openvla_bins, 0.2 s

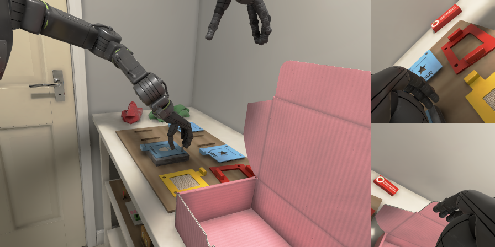R 94 -166 476, -7 94 32, 99 1 17, 81, tips 13 -10 103, 18 89 104, 3 90 105, -11 90 102, -24 88 86. L -19 69 777, -6 95 32, -90 9 -44, 32, tips 13 -17 104, 17 -62 105, 3 -61 105, -11 -64 102, -23 -67 92. Base. Camera 1262, 7 -94 -33

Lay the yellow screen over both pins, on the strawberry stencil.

128 128 128 128 128 128 255 128 128 128 128 128 128 128 128 128 128 128 128 128 128 128 154 141 117 129 127 128 99 128 128 128 128 128 128 128 128 128 128 128 128 128 129 128 128 128 128
